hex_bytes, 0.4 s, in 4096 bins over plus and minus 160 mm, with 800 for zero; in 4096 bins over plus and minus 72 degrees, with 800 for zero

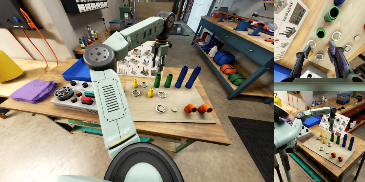R 131 325 536, 0 100 -1, 49 0 -87, 55. Base. Camera 519, 0 72 69, 100 0 0

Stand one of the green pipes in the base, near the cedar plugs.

92B8339948008008008AB800800800
